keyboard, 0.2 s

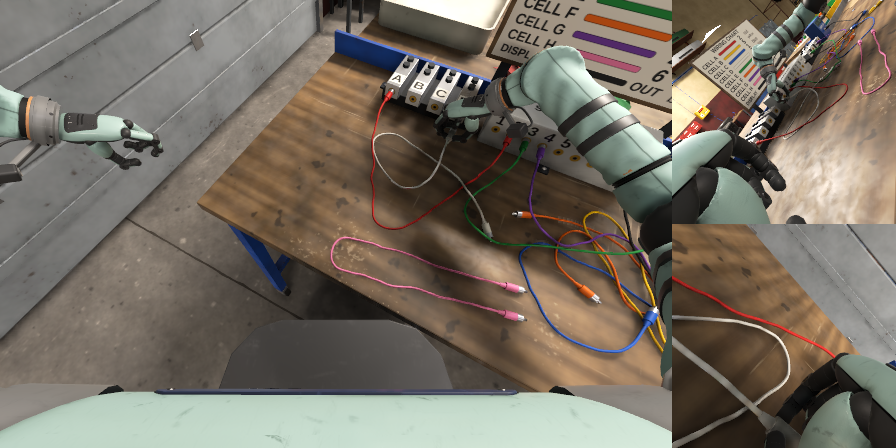R 245 471 452, 0 100 0, -87 0 49, 2, tips 15 27 91, 15 47 93, 6 38 53. L -319 386 321, 28 96 9, -91 29 -28, 14, tips 14 -21 91, 15 -58 92, 6 -37 62. Base. Head 0 57. Camera 529, 0 89 46, 100 0 0

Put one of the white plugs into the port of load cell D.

R> a1 w1 x2
